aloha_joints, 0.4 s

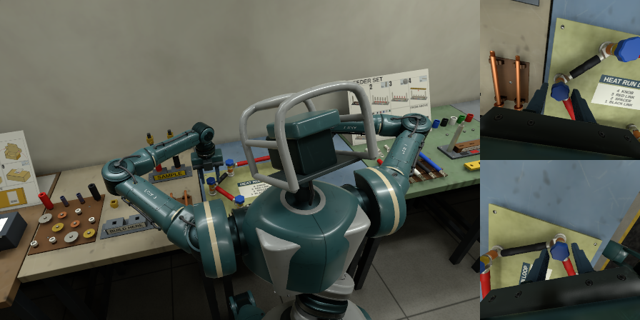R joints 107 53 -99 121 -79 89 126, 381 -200 91, 0 0 -100, -86 -51 0, 44. L joints 106 45 -100 107 102 -88 -123, 438 180 92, -1 -1 -100, -7 -100 1, 45. Torso joints 270. Base. Camera -394 220 822, 77 -15 -62, -23 -97 -6
[1.855, 0.779, -1.750, 1.861, 1.777, -1.534, -2.148, 0.41, 1.875, 0.933, -1.734, 2.108, -1.379, 1.551, 2.196, 0.40, 0.270, 0.000, 0.000, 0.000]

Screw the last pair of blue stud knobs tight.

[1.884, 0.771, -1.738, 1.857, 1.804, -1.565, -2.038, 0.41, 1.895, 0.924, -1.710, 2.095, -1.348, 1.579, 2.121, 0.41, 0.270, 0.000, 0.000, 0.000]
